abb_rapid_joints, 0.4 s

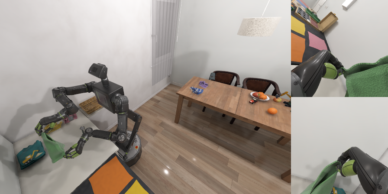R joints 106 4 -93 95 27 -98 98, 577 56 1188, 66 -8 -74, 73 -15 67, 0, tips 17 44 122, 20 59 126, 4 56 124, -12 53 121, -27 55 109. L joints 23 19 -51 106 126 80 -15, 560 138 977, 97 -22 -4, -22 -97 1, 0, tips 15 -37 125, 20 -52 126, 4 -50 125, -12 -47 122, -28 -49 109. Torso joints 434. Base. Camera 496 874 1774, -63 -52 -58, -62 78 -4
T_ROB_R: MoveAbsJ [105.7,3.9,-93.5,94.7,27.2,-98.2,97.7], vmax, fine, tool0;
T_ROB_R: g_MoveTo 0.0;
T_ROB_R: Set_thumb [16.8,44.5,121.8];
T_ROB_R: Set_index [20.3,59.5,125.6];
T_ROB_R: Set_middle [3.9,56.5,124.3];
T_ROB_R: Set_ring [-12.4,53.2,121.4];
T_ROB_R: Set_little [-27.5,55.2,109.4];
T_ROB_L: MoveAbsJ [23.3,19.4,-51.2,105.8,125.7,80.3,-15.5], vmax, fine, tool0;
T_ROB_L: g_MoveTo 0.0;
T_ROB_L: Set_thumb [14.9,-36.7,125.5];
T_ROB_L: Set_index [20.1,-51.9,126.0];
T_ROB_L: Set_middle [4.4,-50.2,125.4];
T_ROB_L: Set_ring [-12.2,-47.3,121.7];
T_ROB_L: Set_little [-27.8,-49.1,109.3];
Set_torso [434.2];
Set_base [0.0,0.0,0.0];

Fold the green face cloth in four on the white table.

T_ROB_R: MoveAbsJ [104.8,9.1,-92.3,100.6,27.7,-96.6,97.9], vmax, fine, tool0;
T_ROB_R: Set_thumb [17.4,57.5,115.8];
T_ROB_R: Set_index [20.3,47.2,121.3];
T_ROB_R: Set_middle [4.3,52.0,122.3];
T_ROB_R: Set_ring [-12.4,53.1,121.4];
T_ROB_R: Set_little [-27.5,54.2,109.4];
T_ROB_L: MoveAbsJ [22.5,32.2,-51.3,112.8,133.6,64.7,-10.7], vmax, fine, tool0;
T_ROB_L: Set_thumb [17.9,-63.4,114.6];
T_ROB_L: Set_index [19.4,-37.8,120.4];
T_ROB_L: Set_middle [4.3,-44.7,122.3];
T_ROB_L: Set_ring [-12.2,-47.5,121.7];
T_ROB_L: Set_little [-27.8,-49.3,109.3];
Set_base [-0.2,0.2,0.0];
